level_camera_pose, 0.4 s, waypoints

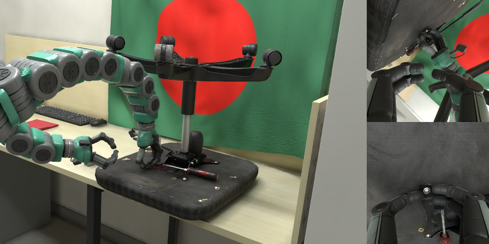R -86 520 1358, 12 99 9, 52 -13 84, 14, tips 0 -16 129, 12 15 131, -12 15 130. L -193 434 1261, 89 13 44, -27 -63 73, 12, tips 0 15 129, 12 -14 130, -12 -14 130. Camera 591, 2 25 97, 100 -7 0
R479630589512599509552487584014t500500500i500500500m500500500 L452609565589513544473437573012t500500500i500500500m500500500

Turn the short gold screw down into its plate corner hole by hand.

R479630591511599508457497590015 L452609565589512544473438573012
